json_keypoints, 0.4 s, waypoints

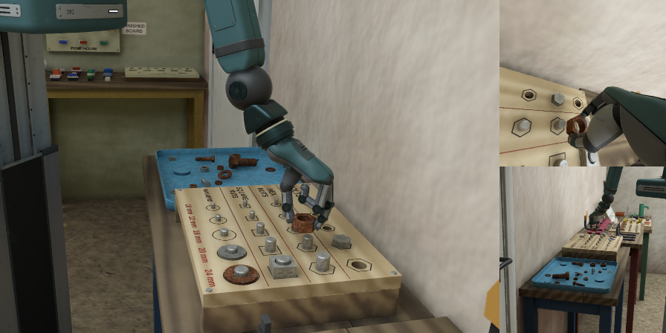R 644 -69 137, -1 -5 -100, 100 -8 -1, 19, tips 15 23 124, 15 69 126, 6 45 63. Base. Camera 817 -826 486, -32 89 -32, 93 36 5
{"arm": {"points": [645.4, -63.4, 256.8, 624.8, -67.5, 137.1, 663.5, -70.4, 136.8], "thumb": [15.2, 22.9, 124.3], "index": [15.5, 68.9, 125.7], "middle": [6.4, 44.6, 62.9]}, "base": [0.0, 0.0, 0.000]}

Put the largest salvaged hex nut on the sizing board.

{"arm": {"points": [688.4, -102.4, 248.5, 675.2, -106.2, 128.7, 698.5, -109.2, 128.5], "thumb": [16.1, 33.9, 122.2], "index": [17.0, 57.6, 122.6], "middle": [6.4, 44.7, 62.9]}, "base": [0.2, 0.0, 0.000]}
